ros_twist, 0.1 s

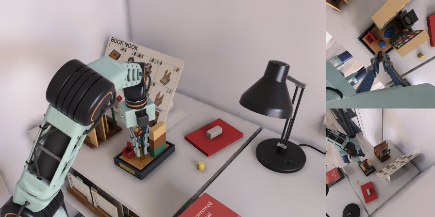R 396 104 101, 1 0 -100, 98 -18 1, 11. Base. Camera -19 -599 817, 48 67 -57, 80 -60 -3

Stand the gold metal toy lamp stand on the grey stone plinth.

twist: {linear: {x: 0.000, y: 0.000, z: 0.000}, angular: {x: 0.00, y: 0.00, z: 0.00}}
gripper: {position: 0.000}
cmd_vel: {linear: {x: 0.000, y: 0.000}, angular: {z: 0.00}}
